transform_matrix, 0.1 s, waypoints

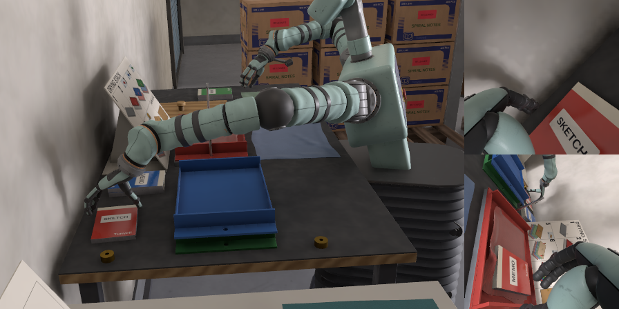R 489 -175 971, 40 15 -90, 29 92 28, 30, tips 12 18 104, 18 61 105, 3 61 105. L 621 587 864, 0 0 -100, -92 -39 0, 81, tips 13 19 99, 17 -95 102, 4 -97 101. Base. Camera 39 1508 1444, 27 -88 -39, -96 -28 -3
right matrix: -0.871 0.286 0.400 0.489 0.369 0.917 0.148 -0.175 -0.324 0.277 -0.905 0.971; gripper: 0.030; thumb: 0.012 0.018 0.104; index: 0.018 0.061 0.105; middle: 0.003 0.061 0.105
left matrix: 0.388 -0.922 -0.003 0.621 -0.922 -0.388 0.002 0.587 -0.003 0.001 -1.000 0.864; gripper: 0.081; thumb: 0.013 0.019 0.099; index: 0.017 -0.095 0.102; middle: 0.004 -0.097 0.101
base: 0.000 0.000 0.000

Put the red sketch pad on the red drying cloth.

right matrix: -0.871 0.286 0.400 0.489 0.369 0.918 0.148 -0.175 -0.324 0.277 -0.905 0.971; gripper: 0.029; index: 0.018 0.059 0.105; middle: 0.004 0.061 0.105
left matrix: 0.400 -0.916 -0.003 0.624 -0.916 -0.400 0.001 0.588 -0.002 0.003 -1.000 0.836; thumb: 0.012 0.024 0.096; index: 0.017 -0.103 0.096; middle: 0.004 -0.103 0.097
